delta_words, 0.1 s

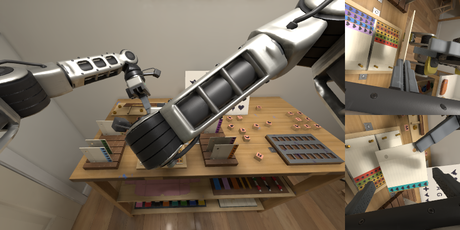R -28 271 253, -2 68 73, -2 -73 68, 110. L -78 265 321, 42 68 -60, 2 -67 -74, 1. Base. Head -2 40. Camera 431, 0 65 76, 100 0 0

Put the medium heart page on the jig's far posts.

R down 1 near 1 tipaway 0 L right 8 down 3 near 3 tipnear 1 ccw 1 close 1 B500500500
